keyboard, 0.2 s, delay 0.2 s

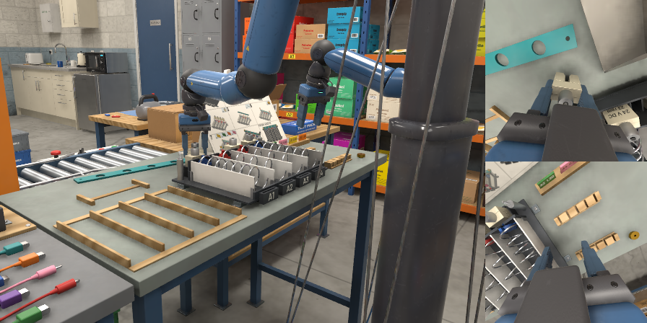R 217 228 1297, -10 97 20, 87 -1 50, 58. L -147 320 1243, 0 100 0, 98 0 22, 50. Base. Camera 1219, 0 27 96, 100 -1 0

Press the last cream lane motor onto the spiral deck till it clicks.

L> r32 x10
